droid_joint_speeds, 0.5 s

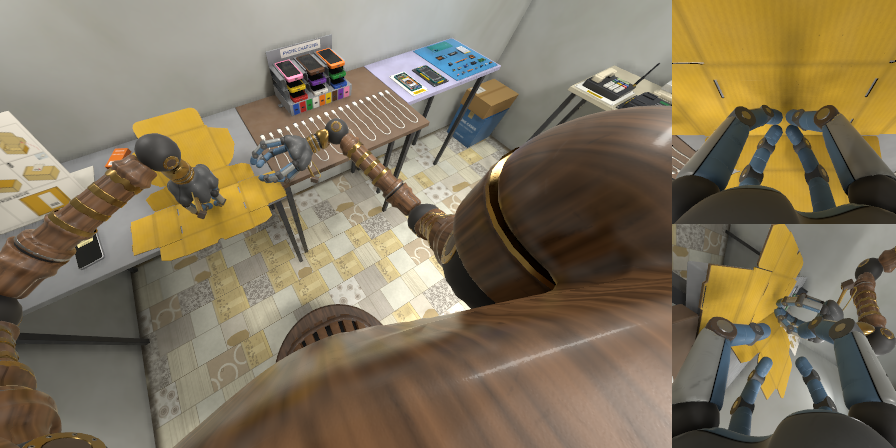R joints 53 35 -66 95 103 -73 -52, 678 -41 919, 4 97 -24, 26 22 94, 60, tips 0 -40 179, 40 0 179, 0 40 179, -40 0 179. L joints 46 69 -89 113 57 -93 19, 683 157 860, 24 0 -97, -69 70 -17, 15, tips 0 17 179, 17 0 178, 0 -17 179, -17 0 178. Torso joints 270. Base. Head -26 61. Camera 96 -29 1497, 43 -22 -88, -44 -90 0

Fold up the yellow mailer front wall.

[0.23, -0.23, -0.07, 0.27, -0.17, -0.11, -0.60, 0.69, 0.000, 0.000, 0.000, 0.000, 0.000, 0.000, 0.000, 0.000, 0.000, 0.000, 0.000, 0.000, -0.11, 0.05, 0.09, -0.29, 0.30, -0.07, -0.16, 0.92, 0.000, 0.000, 0.000, 0.000, 0.000, 0.000, 0.000, 0.000, 0.000, 0.000, 0.000, 0.000, 0.000, 0.000, 0.000, 0.000, 0.00, 0.00]
